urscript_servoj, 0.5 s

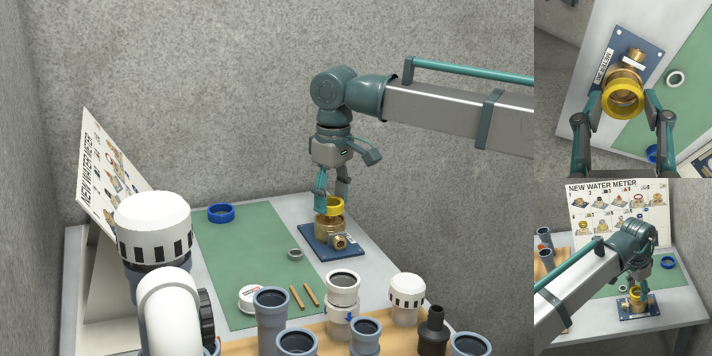R joints 49 93 133 141 0 -93 -168, 534 -550 89, 0 0 -100, 87 49 0, 51. Torso joints 592. Camera 924 369 594, -25 -87 -42, -96 28 -1
servoj([0.8491, 1.6213, 0.133, 0.141, 0.0000, -1.6231, -2.9263])
rq_move(120)
set_torso([0.592])

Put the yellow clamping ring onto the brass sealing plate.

servoj([0.8499, 1.6130, 0.133, 0.141, -0.0003, -1.6146, -2.9290])
rq_move(131)
